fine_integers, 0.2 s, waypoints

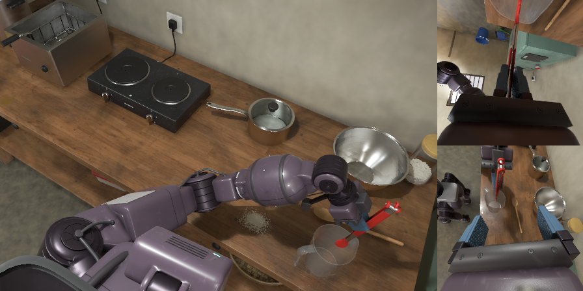R 597 -421 419, 18 81 -56, 93 4 36, 94. L 588 -247 289, 4 -66 -75, 100 6 0, 12. Camera 67 -118 1052, 55 30 -78, 52 -86 4
59749,-42094,41879,-15324,-19347,-11771,9400,58827,-24708,28945,17361,18428,-6582,1211

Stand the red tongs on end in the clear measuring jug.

59721,-42068,41924,-15322,-19350,-11777,9400,58756,-24720,23493,17343,18418,-6596,663
